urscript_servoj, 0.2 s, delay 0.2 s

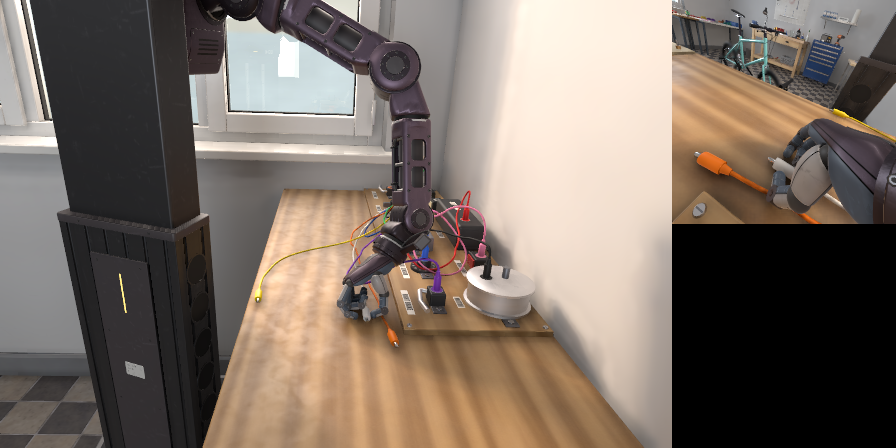R joints 12 69 -121 64 -24 38 13, -107 -462 -2, -39 -19 -90, -44 90 0, 11, tips 14 22 90, 14 56 91, 5 37 62, -8 34 55, -18 32 50. Torso joints 820. Base. Camera -738 -605 420, 89 28 -36, 31 -95 3
servoj([0.2048, 1.2121, -2.1193, 1.1138, -0.4216, 0.6604, 0.2221])
rq_move(220)
set_thumb([0.014, 0.022, 0.090])
set_index([0.014, 0.056, 0.091])
set_middle([0.005, 0.037, 0.062])
set_ring([-0.008, 0.034, 0.055])
set_little([-0.018, 0.032, 0.050])
set_torso([0.820])
set_base([0.000, 0.000, 0.0000])

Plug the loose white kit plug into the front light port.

servoj([0.1802, 1.2080, -2.0886, 1.0787, -0.3689, 0.7039, 0.2068])
rq_move(243)
set_thumb([0.014, 0.025, 0.090])
set_index([0.015, 0.049, 0.092])
set_middle([0.005, 0.036, 0.062])
set_little([-0.018, 0.033, 0.049])
set_base([0.000, 0.000, -0.0001])
